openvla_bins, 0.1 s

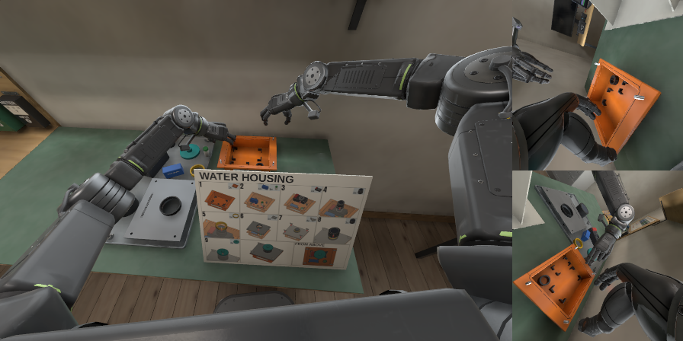R 69 -167 637, 2 33 94, -100 -5 4, 56, tips 13 5 104, 20 73 105, 5 74 105, -8 34 56, -18 33 50. L -130 -113 723, 3 13 99, -100 -4 3, 56, tips 13 -5 104, 20 -73 105, 5 -74 105, -8 -34 55, -17 -33 50. Base. Head -5 52. Camera 1436, 0 -61 -79

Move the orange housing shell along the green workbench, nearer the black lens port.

128 129 130 128 128 128 179 128 128 128 128 128 128 128 128 128 128 128 128 128 128 128 128 128 128 128 128 128 177 128 128 128 128 128 128 128 128 128 128 128 128 128 128 128 128 128 128 128 128
